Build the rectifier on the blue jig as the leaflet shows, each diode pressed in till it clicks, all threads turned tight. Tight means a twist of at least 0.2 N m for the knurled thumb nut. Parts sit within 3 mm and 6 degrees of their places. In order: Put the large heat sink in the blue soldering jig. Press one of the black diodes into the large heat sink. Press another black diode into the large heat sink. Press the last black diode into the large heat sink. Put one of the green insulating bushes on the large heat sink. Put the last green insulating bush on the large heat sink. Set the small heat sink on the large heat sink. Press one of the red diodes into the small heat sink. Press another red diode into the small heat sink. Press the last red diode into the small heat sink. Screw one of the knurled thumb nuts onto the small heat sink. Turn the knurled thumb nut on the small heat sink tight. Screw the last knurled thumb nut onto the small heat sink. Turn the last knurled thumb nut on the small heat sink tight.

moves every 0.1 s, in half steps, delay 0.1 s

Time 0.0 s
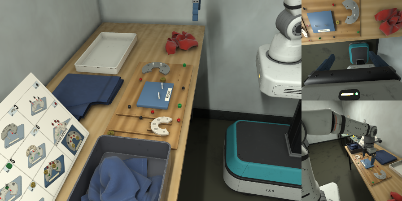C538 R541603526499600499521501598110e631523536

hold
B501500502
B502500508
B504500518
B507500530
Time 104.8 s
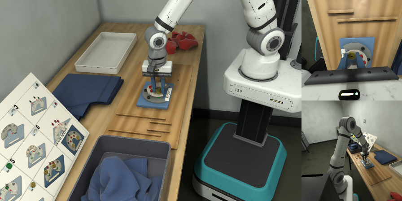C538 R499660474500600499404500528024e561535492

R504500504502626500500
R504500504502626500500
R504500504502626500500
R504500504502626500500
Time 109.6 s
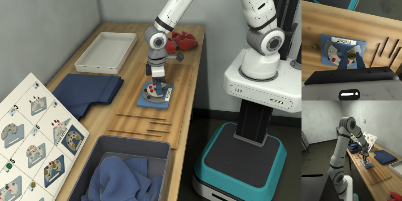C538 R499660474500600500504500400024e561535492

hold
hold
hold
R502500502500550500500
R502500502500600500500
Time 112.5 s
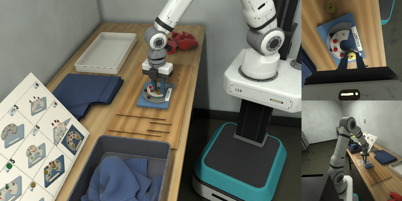C538 R499660474500600500583500445024e561535492

R502498500500578500507
R502498502500526500500
R502498502500462500500
R500500500500414500500
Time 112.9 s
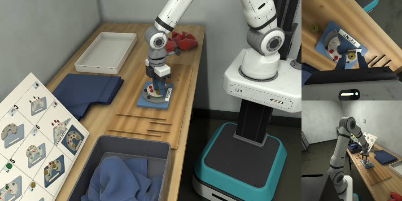C538 R499660474500600500554500416034e561535492

R500500500500390500500
R500500500500386500500
R500498500500386498500
R500498500500386498500
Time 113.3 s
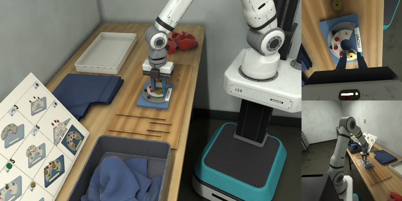C538 R499660474500600500597500478031e561535492

R500500500498386500500
R500500500498386500500
R498500500500386500500
R498500500500386498500
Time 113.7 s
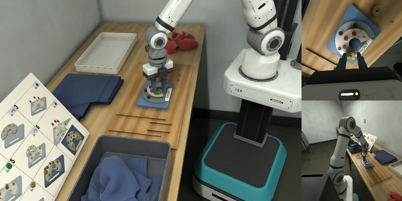C538 R499660474500600500583500556031e561535492

R500500500500386498500
R500500500500386500500
R502500500500386500500
R500498500500386500500
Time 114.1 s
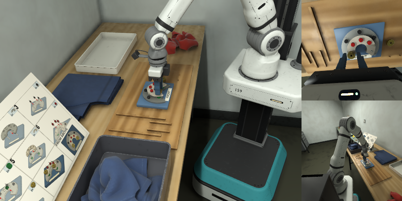C538 R499660474500600500515500599031e561535492

R500498500500386498500
R500500500500386498500
R500500500500386500500
R500500500498386500500
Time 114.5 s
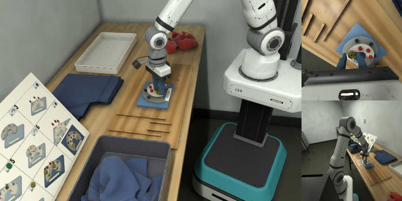C538 R499660474500600500438500578031e561535492

R500500500498386500500
R500500500500394500469
R500500500500430500500
R500498500500470500500
